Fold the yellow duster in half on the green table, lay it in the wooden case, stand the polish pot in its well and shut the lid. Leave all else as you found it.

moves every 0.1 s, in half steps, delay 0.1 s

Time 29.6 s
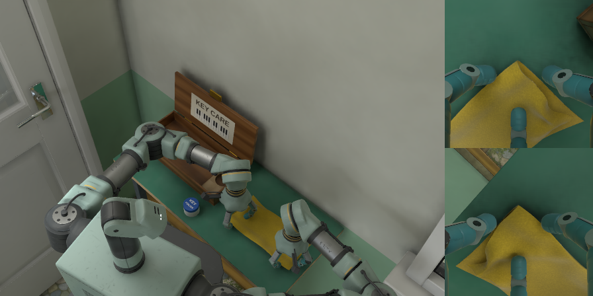C552 R547841418500600501412500547052t500466647i529517647m470517646e587788361 L508841453500600501447500585052t500534646i529483647m471483647e445786484

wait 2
R496500497 L497500499
R497506495 L498506496
R499508494 L497510495
R499510494 L497512495
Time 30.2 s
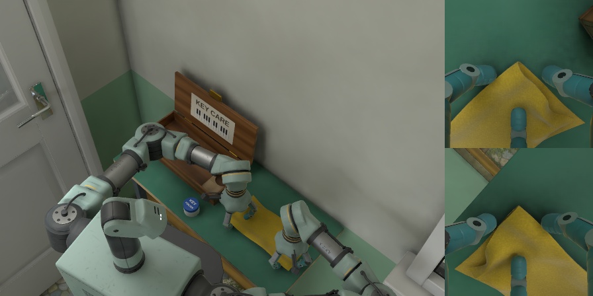C552 R547842417500600500412500547052t500466647i529517647m470517646e587789360 L508842453500600500447500585052t500534646i529483647m471483647e446787484

R498508496 L498510496
hold
R497504499497500499500m501499501
L497504499
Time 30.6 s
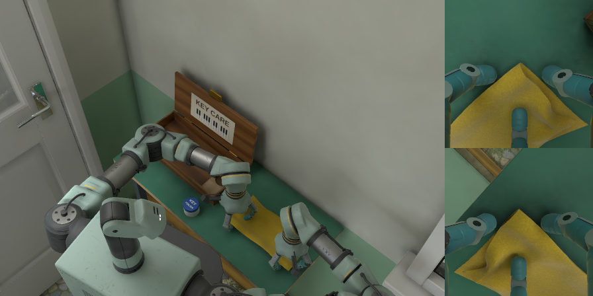C552 R547842417500600501412500547052t500466647i529517646m470517646e587789359 L509842453501600501447500585052t500534646i529483646m470484646e446788484

hold
Ri501500500
Rm501500501 Li500499500
Lm500498501
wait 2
Rt500505500i496498500m504498501 Lt500495500i496502500m504501501
R498502501 L500502500
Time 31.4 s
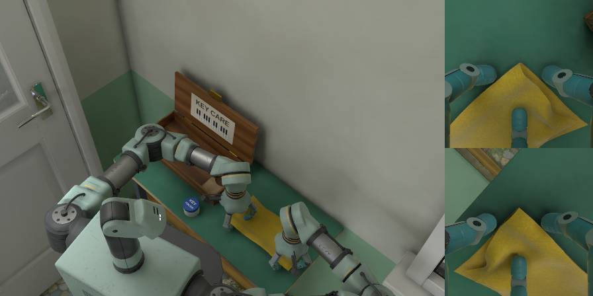C552 R547842417500600501412500547051t500467647i529517646m471517646e587789360 L509842453501600501447500585051t500533646i529483646m471484646e446788484

R497502504t500505500i496498500m504498500 L502502499
R498504505t500505500i496498500m499500500 L504504500t500496500i496502500m504502500
R498504505t500505500i496498500 L504504498t500496500i496502500m504502500
R497502506t500505500i496498500 L504502500t500496500i496502500m504502500
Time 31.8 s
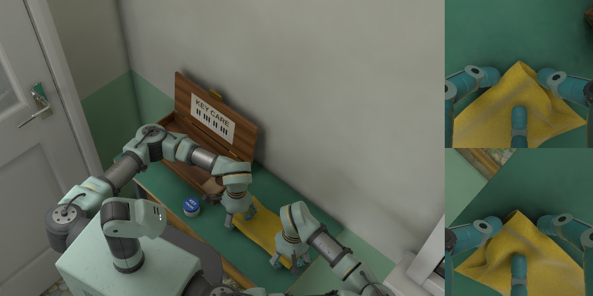C552 R547842418500600501412500547042t500473647i525514646m473516646e587789360 L510842453501600501447500585042t500528646i525486646m474485646e446788484

R497502508t500505500i496498500 L504502500t500496500i496502500m504502500
R498502510t500506500i495498500 L504502500t500496500i496502500
R498502510t500506500i495498500 L504504500t500496500i496502500m503501501
R497502511t500506500i495498500 L504504500t500496500i496502500m503501501
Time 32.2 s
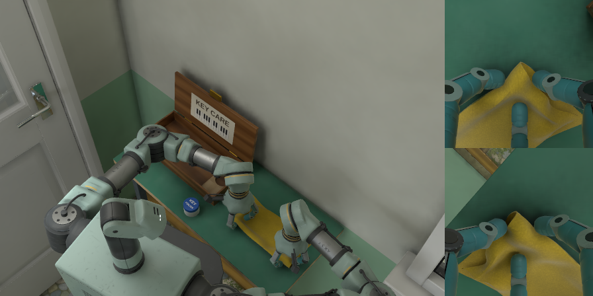C552 R547842419500600500412500547035t500479647i522512647m473515646e587789362 L511842453501600501447500585031t500523646i520488646m478488646e447787483

R497502511t500506500i495497500 L504504500t500496500i496502500m503501501
R497502511t500507499i495497500 L506504499t500496500i496502500m503501501
R497502511t500507499i495497500 L507504501t500495500i495502500m504501501
R497502511t500507499i495497500 L507504501t500495500i495502500m504501501
